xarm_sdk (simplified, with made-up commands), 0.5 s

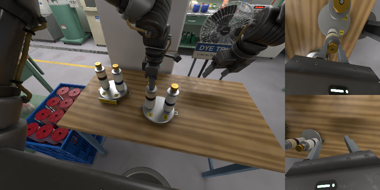R 546 -220 272, 33 9 -94, 26 -97 0, 74. L 500 38 216, 0 0 -100, -100 7 0, 30. Base. Head 11 49. Camera 127 13 558, 65 12 -75, 19 -98 0
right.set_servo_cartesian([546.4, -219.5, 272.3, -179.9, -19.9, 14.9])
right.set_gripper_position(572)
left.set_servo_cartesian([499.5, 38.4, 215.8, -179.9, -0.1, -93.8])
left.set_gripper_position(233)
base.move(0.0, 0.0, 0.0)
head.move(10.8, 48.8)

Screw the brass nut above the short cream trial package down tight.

right.set_servo_cartesian([546.1, -218.7, 272.8, -179.9, -19.9, 14.9])
left.set_servo_cartesian([499.6, 41.0, 215.5, -180.2, 0.1, -155.6])
left.set_gripper_position(2)
